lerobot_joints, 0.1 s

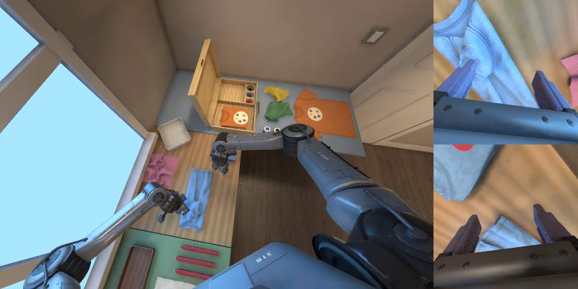R joints 53 27 -92 82 -64 -29 33, 409 -131 95, 1 1 -100, -96 -28 -1, 87. L joints 43 35 -87 100 -69 -41 72, 311 141 104, 0 0 -100, 96 28 0, 94. Torso joints 621. Base. Head -25 67. Camera 213 -24 951, 36 -17 -92, -42 -91 0
{"right_j1.pos": 53.2, "right_j2.pos": 26.8, "right_j3.pos": -92.4, "right_j4.pos": 81.9, "right_j5.pos": -64.0, "right_j6.pos": -29.0, "right_j7.pos": 32.5, "right_grip.pos": 93, "left_j1.pos": 42.8, "left_j2.pos": 34.8, "left_j3.pos": -86.8, "left_j4.pos": 100.1, "left_j5.pos": -69.0, "left_j6.pos": -41.2, "left_j7.pos": 72.2, "left_grip.pos": 100, "t1.pos": 621.4, "forward.pos": 0.0, "left.pos": 0.0, "turn_left.pos": 0.0, "pan.pos": -24.6, "tilt.pos": 66.6}

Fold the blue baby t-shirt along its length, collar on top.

{"right_j1.pos": 52.1, "right_j2.pos": 26.1, "right_j3.pos": -91.0, "right_j4.pos": 81.0, "right_j5.pos": -64.0, "right_j6.pos": -29.7, "right_j7.pos": 37.1, "right_grip.pos": 82, "left_j1.pos": 44.4, "left_j2.pos": 32.1, "left_j3.pos": -87.2, "left_j4.pos": 96.2, "left_j5.pos": -68.2, "left_j6.pos": -39.3, "left_j7.pos": 65.4, "left_grip.pos": 85, "t1.pos": 621.3, "forward.pos": 0.0, "left.pos": -0.1, "turn_left.pos": 0.0, "pan.pos": -24.6, "tilt.pos": 66.6}
